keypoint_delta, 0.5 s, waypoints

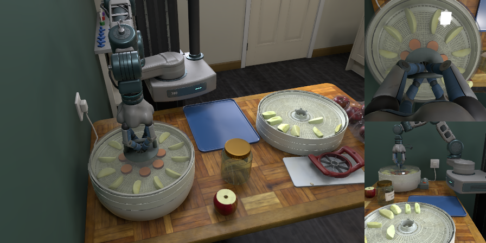R -158 579 665, 0 100 0, 83 0 -55, 11, tips 0 -15 157, 16 0 158, 0 15 159, -16 0 157. Base. Camera 772, -3 60 80, 100 5 0

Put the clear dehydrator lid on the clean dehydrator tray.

R500505500495500503506500496t500492498i505500500m500505500r495500500 B500500500
